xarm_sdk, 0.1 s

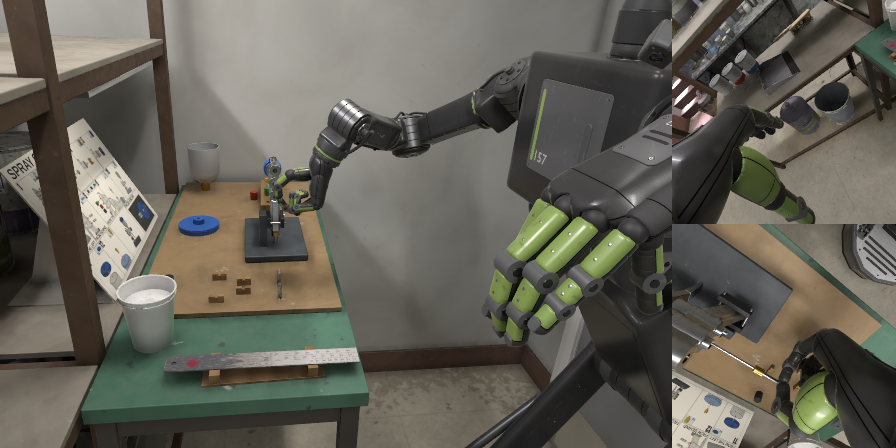R 506 -287 172, 92 -10 -38, -38 2 -92, 0, tips 18 39 107, 20 52 108, 6 45 62, -10 42 56, -22 41 51. L 334 386 351, 0 0 -100, -100 0 0, 96, tips 15 12 123, 21 -106 124, 4 -106 125, -13 -107 122, -28 -104 102. Base. Camera 559 648 534, -17 -90 -40, -98 17 4
right.set_servo_cartesian([506.5, -287.3, 172.2, -112.5, -1.3, -95.6])
right.set_gripper_position(0)
right.move_thumb(18.2, 38.6, 106.5)
right.move_index(20.1, 51.7, 108.0)
right.move_middle(6.5, 45.2, 62.3)
right.move_ring(-10.4, 42.5, 56.1)
right.move_little(-22.0, 41.4, 50.8)
left.set_servo_cartesian([333.7, 386.2, 351.4, 179.9, -0.1, -90.0])
left.set_gripper_position(850)
left.move_thumb(15.0, 12.0, 123.1)
left.move_index(21.1, -105.6, 124.2)
left.move_middle(4.0, -106.2, 125.3)
left.move_ring(-12.6, -106.9, 121.5)
left.move_little(-28.1, -104.4, 102.2)
base.move(0.0, 0.0, 0.0)

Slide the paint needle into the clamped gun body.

right.set_servo_cartesian([506.9, -293.1, 172.4, -112.5, -1.3, -95.6])
right.move_thumb(18.9, 45.9, 102.4)
right.move_index(20.9, 44.4, 103.3)
right.move_middle(6.5, 44.4, 62.8)
right.move_ring(-10.6, 42.7, 55.9)
right.move_little(-21.4, 41.6, 51.6)
left.set_servo_cartesian([333.6, 386.2, 351.4, 180.0, -0.1, -90.0])
base.move(0.0, -0.1, 0.0)
